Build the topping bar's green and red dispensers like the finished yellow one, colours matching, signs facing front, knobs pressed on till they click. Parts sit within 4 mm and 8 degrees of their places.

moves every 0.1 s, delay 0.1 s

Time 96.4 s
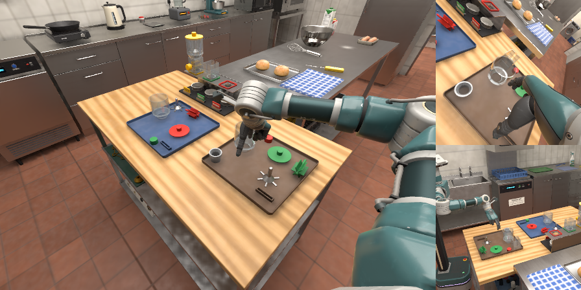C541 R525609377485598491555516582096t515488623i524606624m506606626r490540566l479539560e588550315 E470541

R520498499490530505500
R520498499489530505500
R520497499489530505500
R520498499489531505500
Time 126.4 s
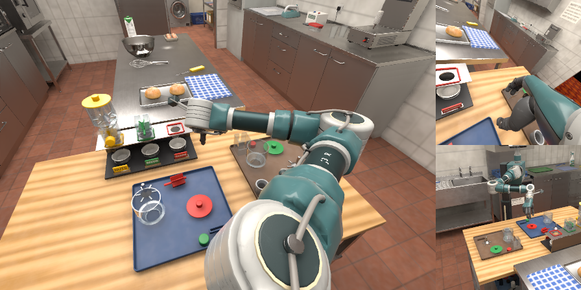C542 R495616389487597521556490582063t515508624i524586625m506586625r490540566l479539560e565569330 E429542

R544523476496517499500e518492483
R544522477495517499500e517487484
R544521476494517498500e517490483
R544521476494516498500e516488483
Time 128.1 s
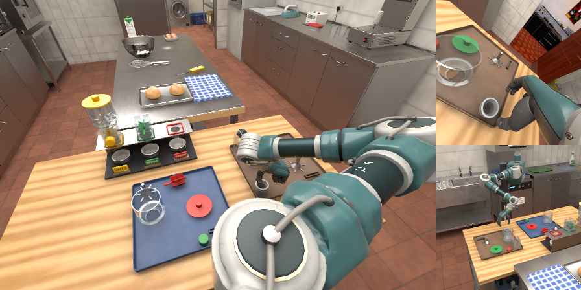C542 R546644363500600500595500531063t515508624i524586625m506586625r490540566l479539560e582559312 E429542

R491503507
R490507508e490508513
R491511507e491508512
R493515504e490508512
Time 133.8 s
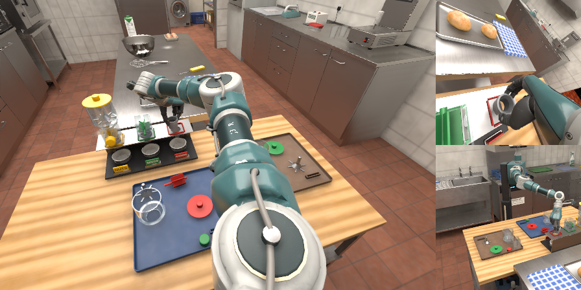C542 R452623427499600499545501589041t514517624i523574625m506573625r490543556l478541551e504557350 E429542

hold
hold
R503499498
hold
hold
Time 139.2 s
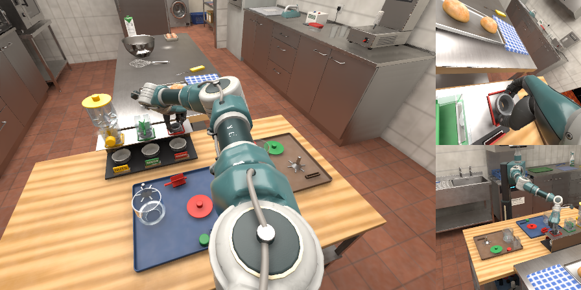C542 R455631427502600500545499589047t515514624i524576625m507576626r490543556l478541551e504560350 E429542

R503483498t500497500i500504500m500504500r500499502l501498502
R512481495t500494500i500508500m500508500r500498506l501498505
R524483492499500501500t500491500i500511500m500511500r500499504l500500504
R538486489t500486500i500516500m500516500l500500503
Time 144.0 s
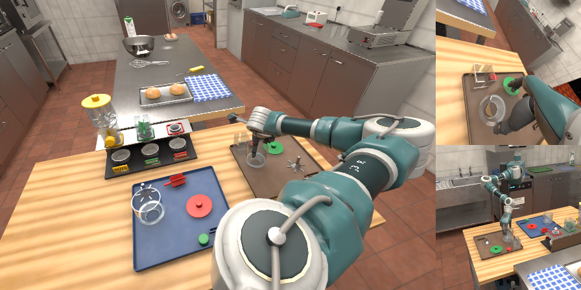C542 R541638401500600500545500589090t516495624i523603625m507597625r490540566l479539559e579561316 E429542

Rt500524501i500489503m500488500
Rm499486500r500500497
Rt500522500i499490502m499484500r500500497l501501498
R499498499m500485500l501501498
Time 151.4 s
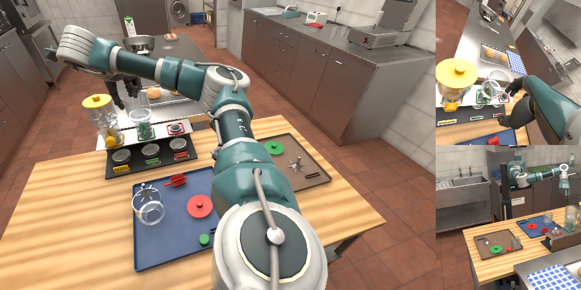C542 R428582392499600508522492597049t515516625i523581626m506579626r490541566l479539559e504553351 E429542

R504548472502500499500t500509500i500488500m500494500
R504549474502500499500t500504500i500493500m500495500
R504549475501500499500t500504500
R504549476501500499500t500504499i500497499m500496499r500500499
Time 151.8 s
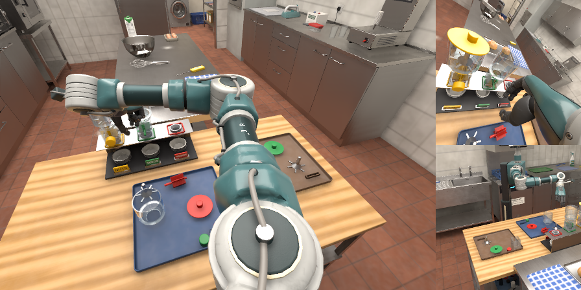C542 R430601380500599512522489597027t515525625i524567626m506568626r490541566l479539559e508558351 E429542

R504548477501499499500t500502500i500499500m500499500r500499500e495510499
R503546479501499499500t500501500e494509499
R503542481501499499500i500501500
R504538483501500499500
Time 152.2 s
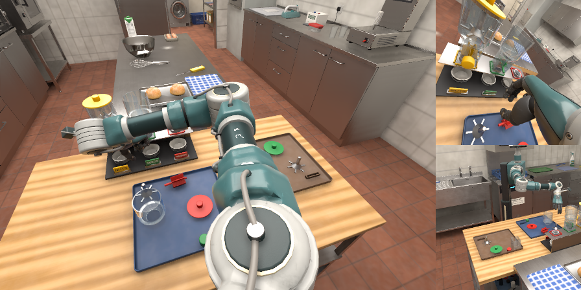C542 R431621371501599514521487597023t515528625i524565626m506566626r490540566l479539559e506563351 E429542

R503533485501500499500
R502528488r500501500
R501523491501499499500
R502516494
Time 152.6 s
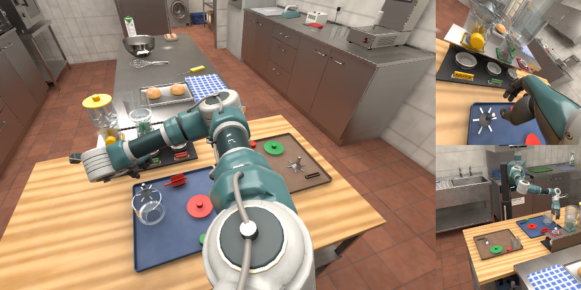C542 R432636366503599515521485597023t515528625i524566625m506566626r490540566l479539559e503568350 E429542

hold
hold
hold
hold
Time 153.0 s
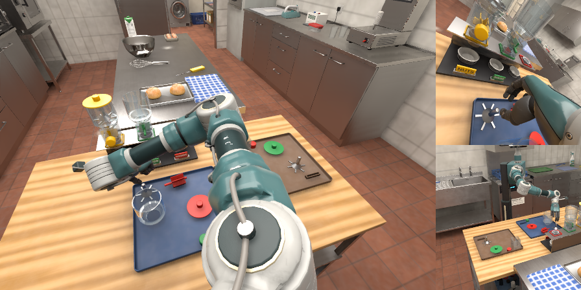C542 R432640365503599515520484597023t515528625i524566625m506566626r490541566l479539559e502569349 E429542

R500499499
hold
R500499499
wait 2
R501505498
R501511496500501500500
R501517496
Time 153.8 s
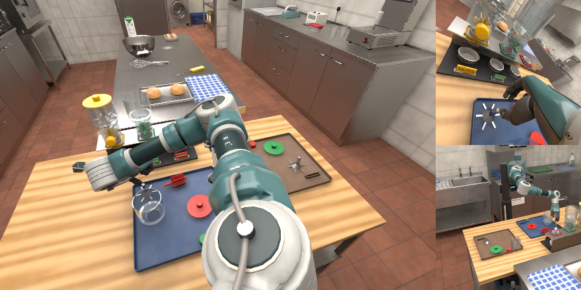C542 R432642365503599515520484597023t515528625i524566625m506566626r490541566l479539559e502569349 E429542

R501518497
R501516498
R501512498t500504500i500497500m500497500
R501508498t500506500i500495500m500494500
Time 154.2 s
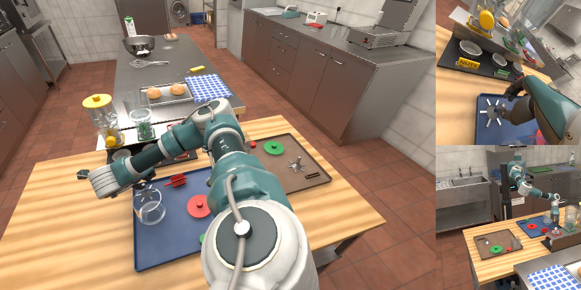C542 R432649364504599515521484597023t515528625i524566625m506566626r490541566l479539559e500572349 E429542

Rt500506500i500495500
R501500499t500506500i500495500m500494500
Rt500505500i500495500m500494500
Rt500506500i500495500m500494500
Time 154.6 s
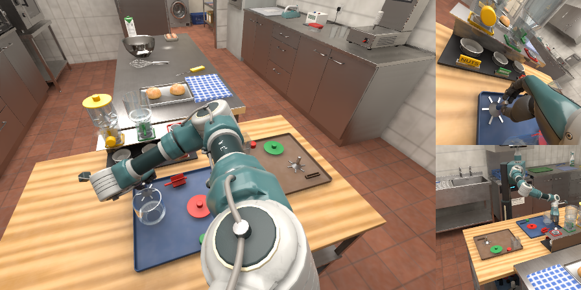C542 R432650364503599515521484597010t515535625i524560626m506559626r490541566l479539559e499573348 E429542

Rt500500499i500500499m500494499
R500500499t500504499i499497499m500498499
Rt501509497i499495498m500498498r500500499l500500499
Rt501512496i499494498m500498498r500500497l501500497
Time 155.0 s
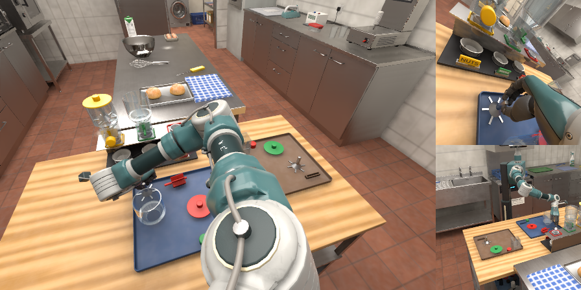C542 R432651364503599515521484597007t515535625i524559625m506554626r490541566l479539559e499573348 E429542

Rm500497498
Rt501510497r500500497
Rr500500497l501500498
R501497499i499493498l500500498
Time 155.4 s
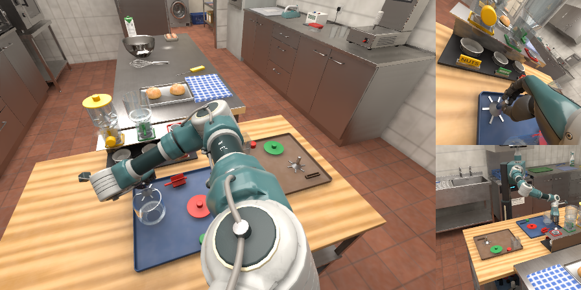C542 R432651364503599515521484597005t515537624i524559625m506554625r490540563l479539557e499573348 E429542

R501490499r500500497l500500498
R501481499r500500497l500500498
R499471501
R498463505r500501497l500501498
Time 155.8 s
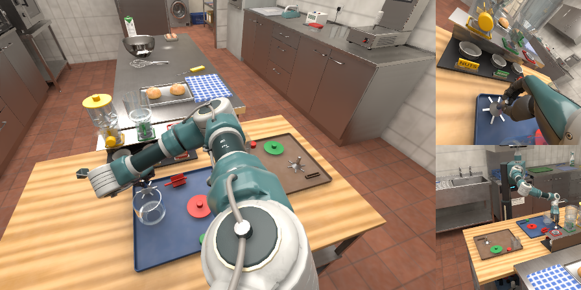C542 R432646364503599515521484597005t515537624i525559625m506554625r490540559l479539554e500572349 E429542

R497455509
R498450511
R497447513500499501500r499501499l500501499
R497446513500499502500
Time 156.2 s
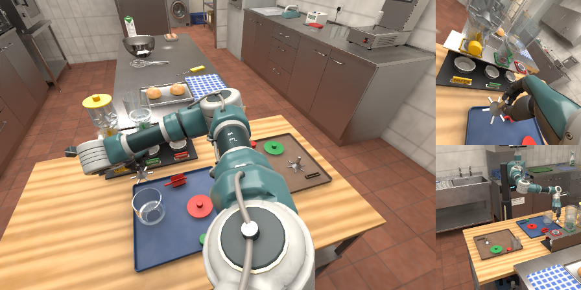C542 R431627368503599515521485597005t515537624i525559625m506554625r490541557l479540552e504566350 E429542

R497445514500499503500
R496445514500498504500t502509497i498493498r500501499l500501499
R497446516501498503500
R497446516501499503500
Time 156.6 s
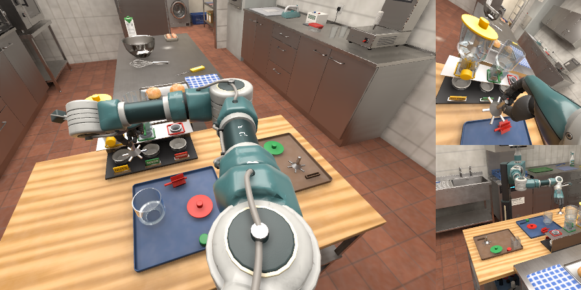C542 R429604375498599515519486597005t515537624i525559626m506554625r490542556l478542551e508560351 E429542

R496446518
R496447521500500501500
R496450524e492485499
R496453528e489485499
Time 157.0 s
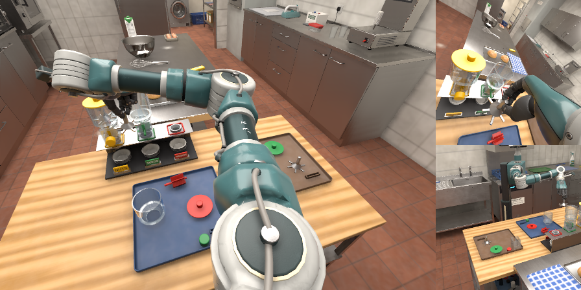C542 R428582383496599514519486597005t515537624i525559626m506554625r490542556l478542551e507555351 E429542

R496459535501500500500e487486498
R496468541501500499500
R497478545501501498500t502511496i498492497r500501500
R498489543501501497500t502512496i498491497m500497499
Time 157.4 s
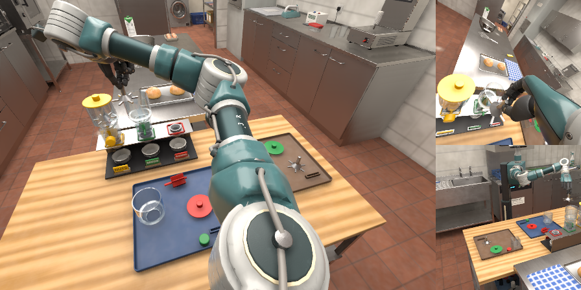C542 R426567399497599514519487597005t515537624i525559626m506554625r490542556l478542551e501549350 E429542

R499503537502501497500t503513496
R500512530502501497500
R500518520501501498500
R500518511501501498500
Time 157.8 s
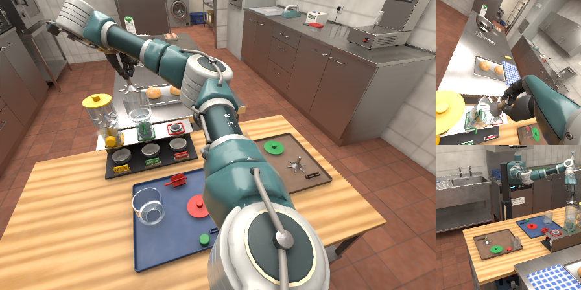C542 R425569414502599514520486597004t515538624i525559626m506554625r490543556l478542551e494547348 E429542

R501512503
hold
hold
R501499498
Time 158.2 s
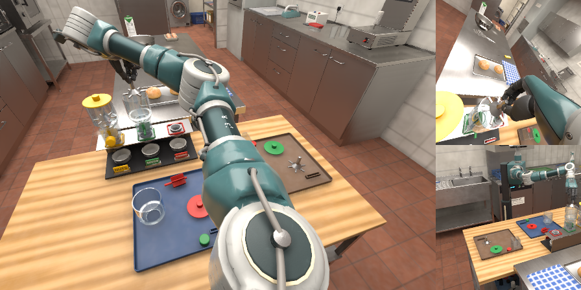C542 R426573416504599515520485597004t515538624i525559626m506554625r490543556l478542551e492549348 E429542

hold
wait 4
R501500497
R500502496501500501500i497490496
R500503496
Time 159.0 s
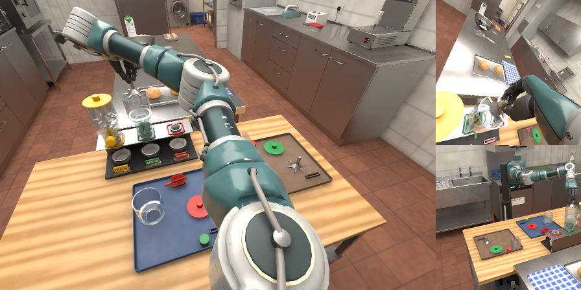C542 R425573416504599515520485597004t515538624i525559626m506554625r490543556l478542551e492549348 E429542

R501504498
R501505498
R501505498
R501504498
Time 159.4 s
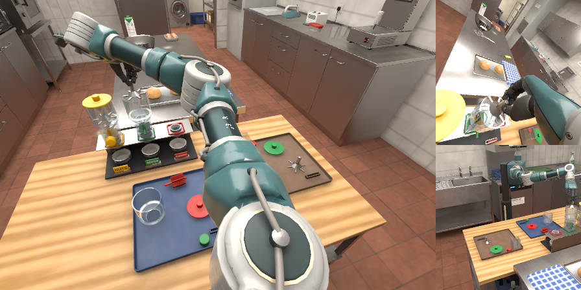C542 R425575416503599516520484597004t515537624i524559626m506554625r490543556l478542551e493550349 E429542

R501504498
R501503498500500501500
hold
hold
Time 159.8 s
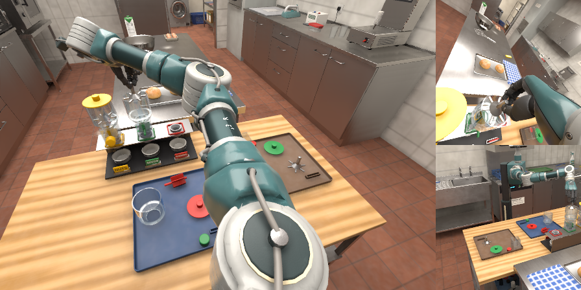C542 R425578416503599516520484597004t515537624i524559626m506554625r490543556l478542551e494551349 E429542

hold
hold
R501507498
R501515498
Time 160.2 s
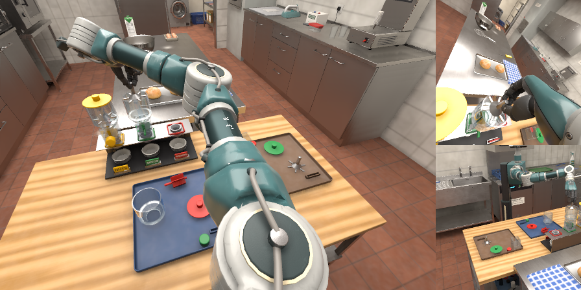C542 R425578416502599516520484597004t515537624i524559626m506554625r490543556l478542551e494551349 E429542

R501522499
R501524499
R502524498
R502520498
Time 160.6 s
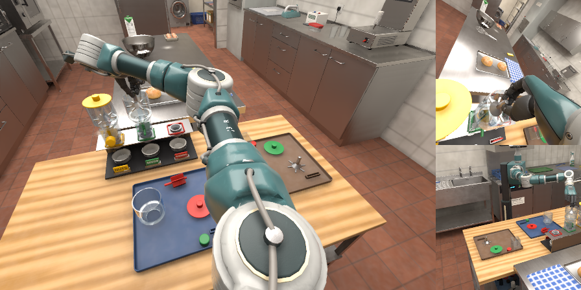C542 R425587416502599516520484597004t515537624i524559626m506554625r490543556l478542551e495554349 E429542

R501515498
R501511498t501509497i499492498m500499500
R501506498t500503499i500497499
R501502498t500499500i500501500m500501500
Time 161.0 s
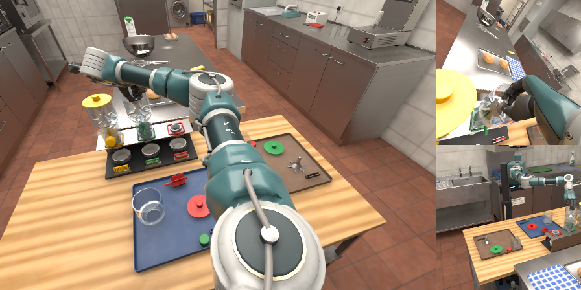C542 R425594416502599516520484597004t515537624i524559626m506554625r490543556l478542551e496556349 E429542

R501500498t500499500
Rt500498500i499502500m500502500
Rt500498500i499502500m500503500
R501497498t500498500i500502500m500503500
R500490498
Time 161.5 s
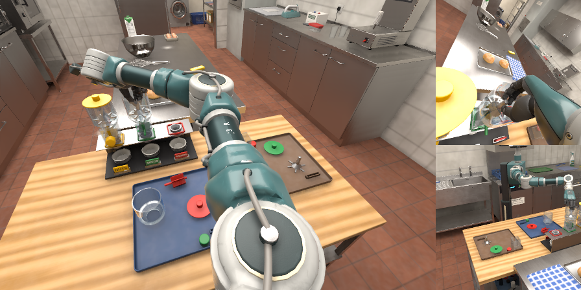C542 R425594416502599516520484597009t515535625i524562626m506556625r490543556l478542551e496556349 E429542

R502481498t500498500m500504500r500498503l500499503
R510476498500501500500t500493500i500506500m500509500r500497504
R522477499501502501500t500488500i500511500m500514501r500498507l501498506
R537483499503506503500t500484500i500516500m500517501l500499503
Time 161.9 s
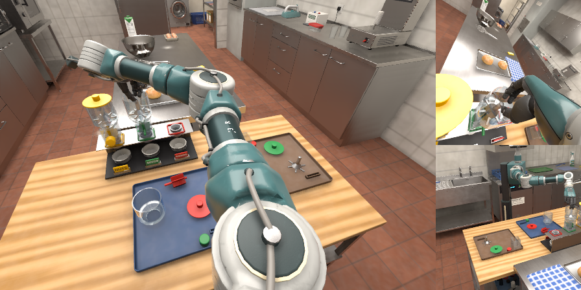C542 R427588416502599516521484597016t515532625i524564626m506561625r490541558l478541553e497554350 E429542

R550490499505510505500t500482500i500517500m500518500r500500504l500500503
R557497499505512506500t500481500i500518500m500518500r500500502l500500502
R557502499505513506500t500484499i500514499m500515499r500500502
R555509499505513506500t500490500r500500502
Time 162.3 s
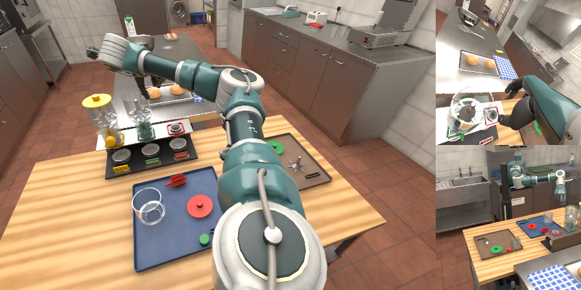C542 R445584416498598522533480592058t515511625i524585626m506583626r490540564l478540557e514555351 E429542

R553517499504513506500l501500501
R552524499504514506500
R549530499503514506500
R546534500503514506500l500499501
